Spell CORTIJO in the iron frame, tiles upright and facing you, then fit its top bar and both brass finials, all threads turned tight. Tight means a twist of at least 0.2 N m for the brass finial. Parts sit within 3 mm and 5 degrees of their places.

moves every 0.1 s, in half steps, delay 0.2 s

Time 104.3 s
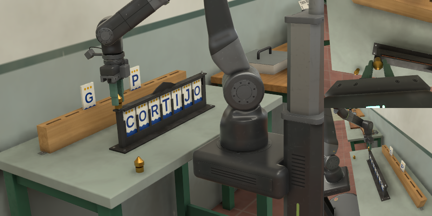C518 R459624656500600500537500593028e526506635

R503500500500578500500
R502500499500598500500
R502500499500606500500
R500500500500608500500
R500500500500610500500
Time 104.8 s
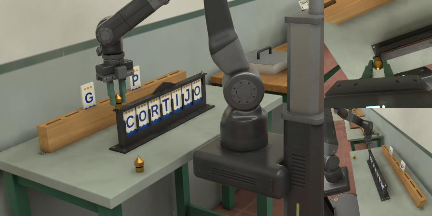C518 R459624656500600500585500552028e526506635

R500500500500610500500
R500500500500610500500
R500500500500610500500
R500500500500610500500
R500500500500610500500
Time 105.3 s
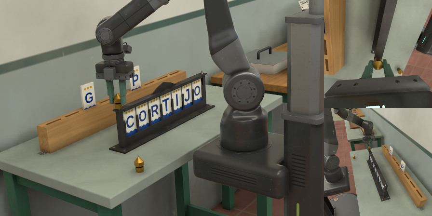C518 R459624656500600500589500454028e526506635

R500500500500610500500
R498500501500610500500
R498500501500610500500
R498500501500610500500
R500500503500610500500
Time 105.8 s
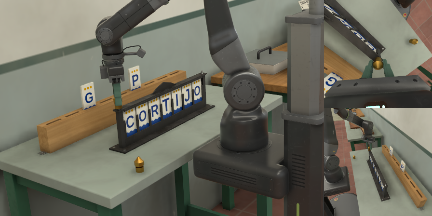C518 R459624656500600500507500400028e526506635

R500500503500610500500
R500500503500608500500
R500500503500608500500
R500500503500610500500
R501500502500610500500
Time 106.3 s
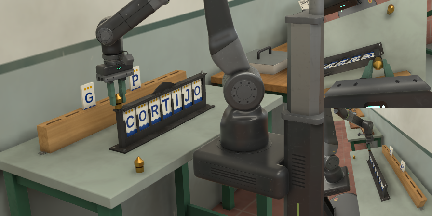C518 R459624656500600500418500442028e526506635

R501500502500610500500
R501500502500610500500
R501500502500610500500
R501500502500610500500
R501500502500610500500
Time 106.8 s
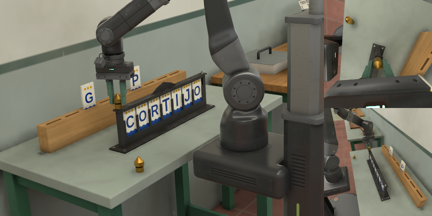C518 R459625656500600500409500540028e526506635

R501500502500606500500
R501500502500586500500
R501500502500562500500
R501500502500534500500
hold
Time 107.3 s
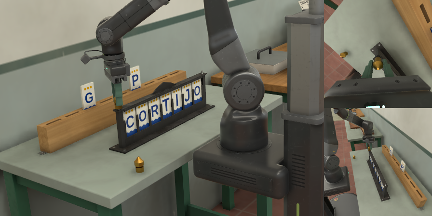C518 R459625656500600500476500597028e526506635

hold
R501502502500500500512
hold
hold
hold
R503500500500496500500
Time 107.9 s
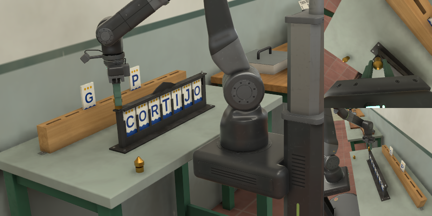C518 R459625656500600500485500599036e526506635

R503498500500472500500
R503498500500442500500
R500498500500416500500
R500498500500398500500
R500498500500390500500
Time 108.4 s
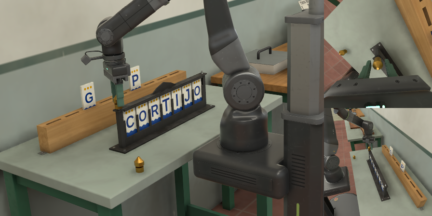C518 R459625657500600500457500590040e526506635

R503500500500390500500
R503500500500390500500
R501498502500388500500
R501498502500388500500
R502500499500390500500
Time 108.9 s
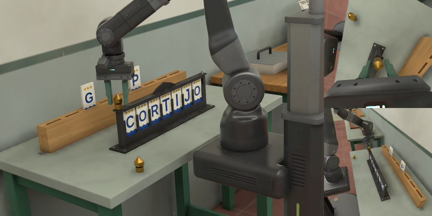C518 R459625657500600501401500510040e526506635

R502500499500390500500
R501498502499390498500
R501498502499390498500
R500500500500388500500
R502500499500388500500
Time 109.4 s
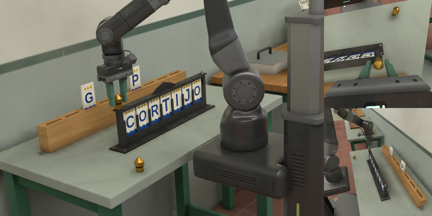C518 R459625657500600500440500420040e526506635

R503498500500390500500
R501498502500390500500
R501498502500390500500
R502500499500390500500
R502500499500388500500
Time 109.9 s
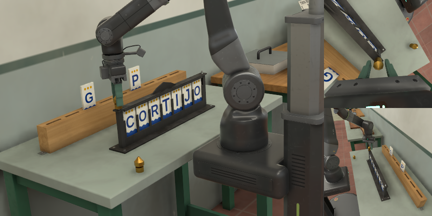C518 R459625657500600500539500408040e526506635

R503498500500388500500
R501498502500390500500
R501500502500390500500
R500500500498390501500
R503498500498388501500
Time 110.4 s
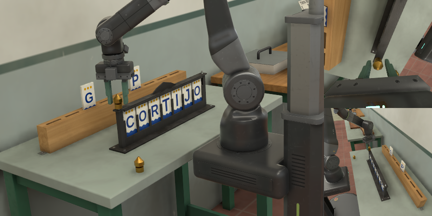C518 R459624657500600500599500487040e526506635

R503498500501392502500
R501498502501406502500
R500498500500426500500
R500500500500458500500
hold
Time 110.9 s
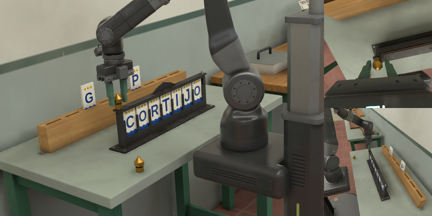C518 R459624657500600500568500573040e526506635

hold
R503498500500502500460
hold
R501498502500500500500
hold
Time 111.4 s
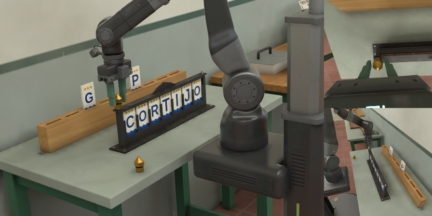C518 R459624657500600500560500580040e526506635

R501500502500504500500
R501500502500528500500
R501500502500558500500
R501500502500584500500
R501500502500602500500
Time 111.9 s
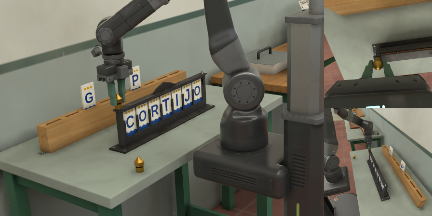C518 R459624656500600500570500571028e526506635

R501500502500610500500
R501500502500610500500
R501500502500610500500
R501500502500612500500
R501500502500612500500
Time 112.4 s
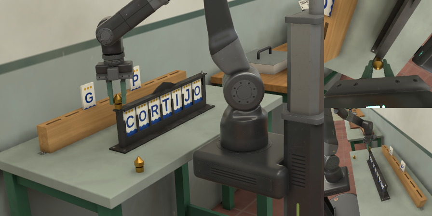C518 R459624656500600500599500483028e526506635

R501500502500610500500
R501500502500610500500
R501500502500610500500
R501500502500612500500
R501500502500612500500
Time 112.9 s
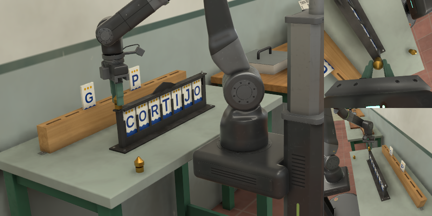C518 R459624656500600500535500406028e526506635

R501500502500610500500
R501500502500610500500
R501500502500612500500
R501500502500612500500
R501500502500610500500
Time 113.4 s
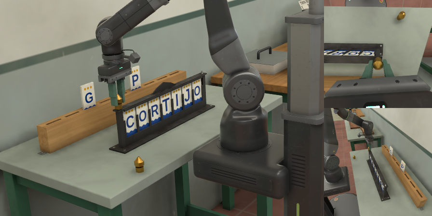C518 R459625656500600500437500422028e526506635

R501500502500610500500
R501500502500610500500
R501500502500610500500
R501500502500612500500
R501500502500612500500
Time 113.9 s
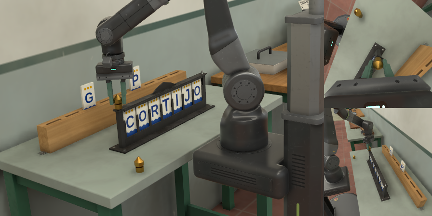C518 R459625656500600500401500514028e526506635

R503500503500610500500
R503500503500608500500
R501500502500594500500
R501500502500574500500
R501500502500542500500
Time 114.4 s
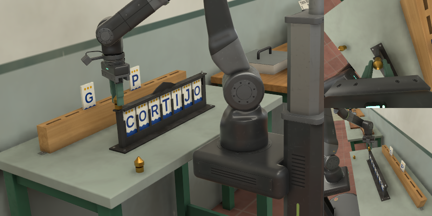C518 R459625656500600500460500592028e526506635

hold
hold
hold
R501500502500500500512
hold
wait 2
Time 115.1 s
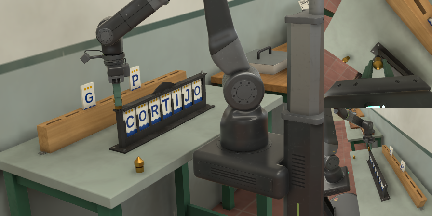C518 R459625656500600500485500599028e526506635

hold
hold
R503498500500484500500
R503498500500456500500
R503500500500428500500
R500500500500406500500
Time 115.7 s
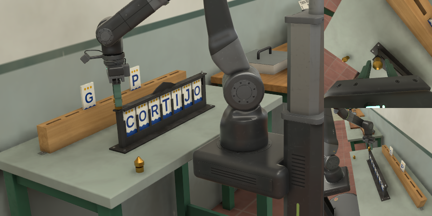C518 R459625657500600500481500598040e526506635

R500498500500394500500
R501498502500390500500
R503500500500390500500
R503500500500390500500
R502500499500390500500
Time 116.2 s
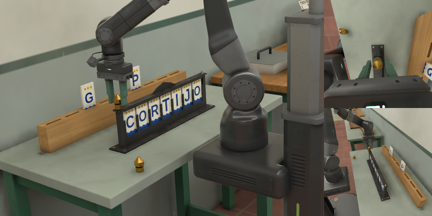C518 R459625657500600500413500549040e526506635

R500498500500390500500
R501498502500388500500
R501500502500388500500
R503500500500390500500
R502500499500390500500
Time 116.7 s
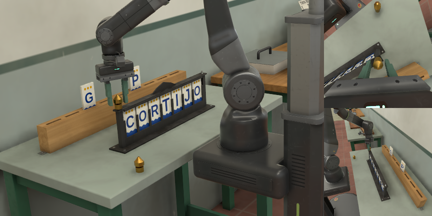C518 R459625657500600500413500450040e526506635

R500498500500390500500
R501498502500388500500
R503500500500388500500
R503500500500390500500
R500498500500390500500
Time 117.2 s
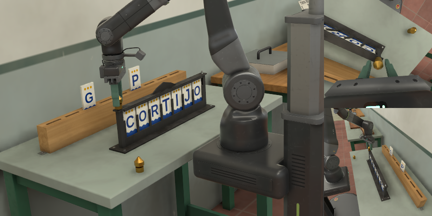C518 R459625657500600500499500400040e526506635

R500498500500390500500
R503500500500390500500
R503500500500388500500
R501500502501388502500
R500498500501390502500
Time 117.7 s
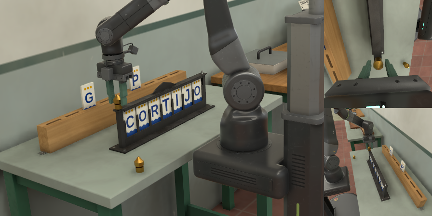C518 R459625657500600500585500448040e526506635

R502498499500390500500
R503498500500390500500
R501500502500398500500
R501500502500414500500
R500500500500442500500
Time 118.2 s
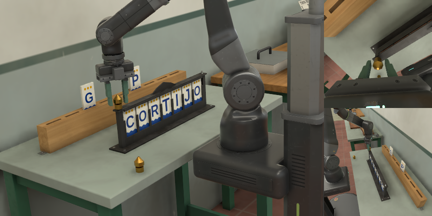C518 R459625657500600500588500547040e526506635

R502498499500474500500
hold
hold
R501500502500500500460
hold
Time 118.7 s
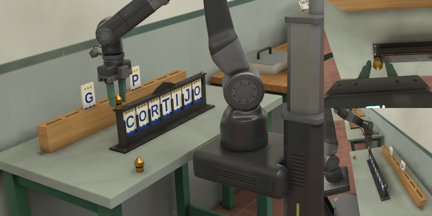C518 R459625656500600500559500581040e526506635

hold
hold
hold
hold
R503500500500516500500
R503500500500544500500
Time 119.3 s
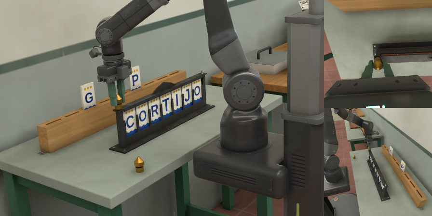C518 R459625657500600500559500581028e526506635

R503500500500572500500
R503500500500594500500
R503500500500606500500
R503500500500610500500
R503500500500612500500
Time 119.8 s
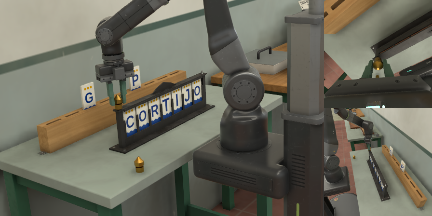C518 R459625657500600500594500534028e526506635

R501500502500612500500
R501500502500610500500
R501500502500610500500
R500500500500610500500
R500500500500610500500
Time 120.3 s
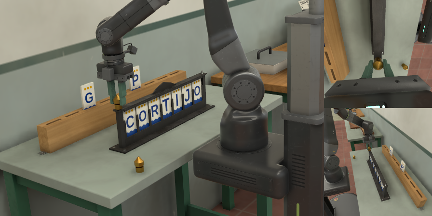C518 R459625657500600500577500436028e526506635

R501500502500612500500
R501500502500612500500
R500500503500610500500
R500500503500610500500
R500500503500610500500
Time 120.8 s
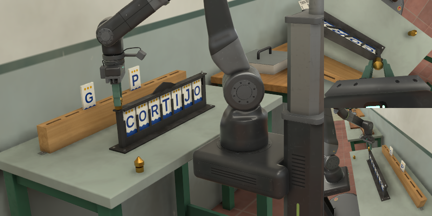C518 R459625656500600500484500401028e526506635

R500500503500612500500
R500500503500612500500
R500500503500610500500
R501500504500610500500
R501500504500612500500
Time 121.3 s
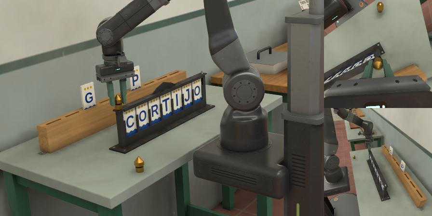C518 R459625656500600500407500464028e526506635

R503500503500612500500
R503500503500610500500
R503500503500610500500
R503500503500610500500
R503500503500602500500
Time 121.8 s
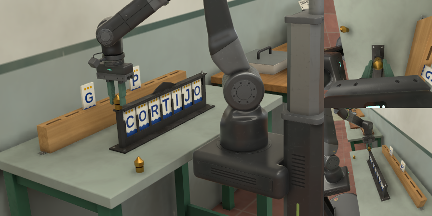C518 R459625656500600500421500562028e526506635

R503500503500586500500
R503500503500558500500
R503500503500526500500
hold
hold
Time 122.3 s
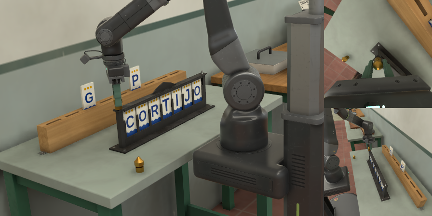C518 R459625656500600500484500599028e526506635

R503500503500500500512
hold
hold
hold
R503498500500494500500
R502498499500470500500
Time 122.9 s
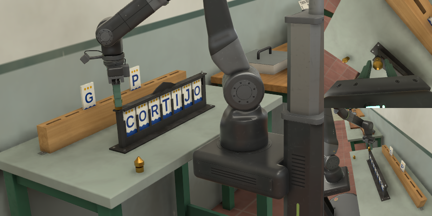C518 R459625657500600500486500599040e526506635

R502498499500442500500
R501500502500416500500
R501500502500398500500
R503500500500390500500
R502498499500388500500
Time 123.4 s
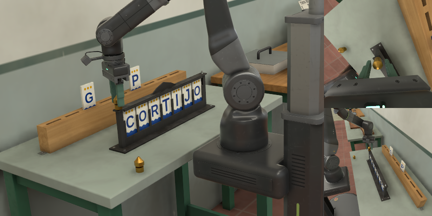C518 R459625657500600500449500586040e526506635

R500498500500390500500
R501500502500390500500
R503500500500390500500
R503498500500390500500
R500498500500388500500
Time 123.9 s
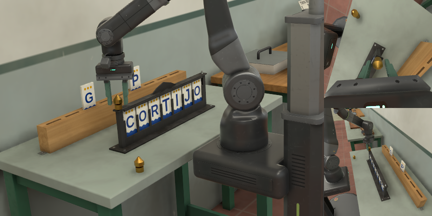C518 R459625657500600501400500500040e526506635

R500500500500388500500
R503500500500390500500
R503500500500390500500
R501498502500390500500
R500498500502388499500
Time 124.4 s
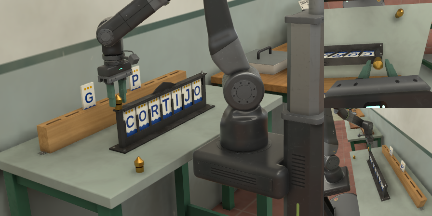C518 R459625657499600500449500414040e526506635

R502500499502388499500
R502500499500390500500
R501500502500390500500
R501498502500390500500
R503498500500390500500
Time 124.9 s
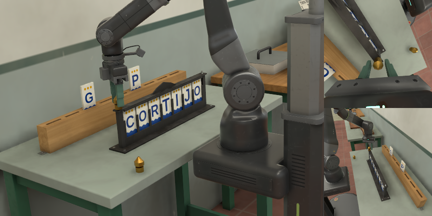C518 R459625656500600500548500412040e526506635

R503498500500388500500
R501500502500388500500
R500500500500390500500
R500500500500390500500
R502498499500392500500
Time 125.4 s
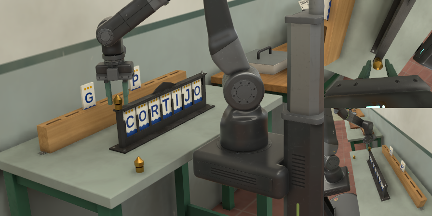C518 R459625657500600500600500497040e526506635

R503498500500406500500
R503500500500426500500
R501500502498458501500
hold
hold
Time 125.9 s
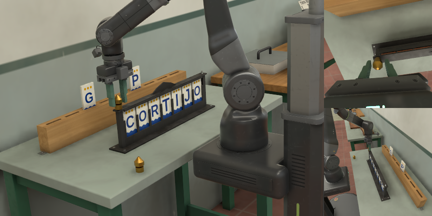C518 R459625657500600500564500577040e526506635

R502498499500500500460
hold
hold
R501500502
hold
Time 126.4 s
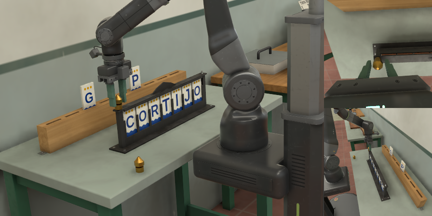C518 R459625657500600500559500581040e526506635

hold
R501500502500506500500
R501500502500530500500
R501500502500558500500
R501500502500584500500
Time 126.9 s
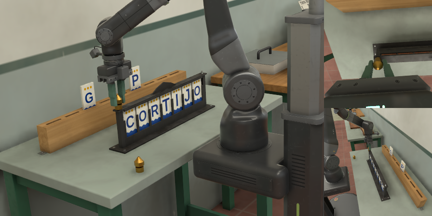C518 R459625656500600500563500578028e526506635

R501500502500602500500
R501500502500608500500
R501500502500610500500
R501500502500610500500
R501500502500610500500
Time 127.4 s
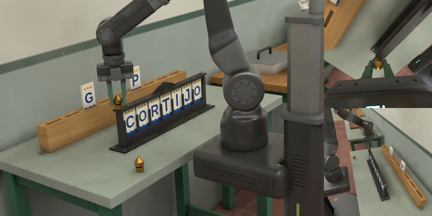C518 R459625657499600500600501503028e526506635

R501500502500612500500
R501500502500612500500
R501500502500610500500
R501500502500610500500
R501500502500610500500
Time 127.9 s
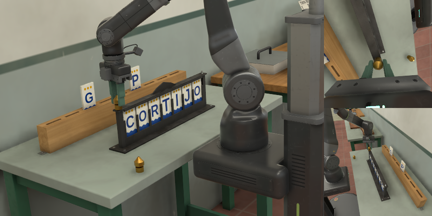C518 R459625656500600500553501415028e526506635

R501500502500612500500
R501500502500612500500
R501500502498610501500
R501500502498610501500
R501500502498612501500
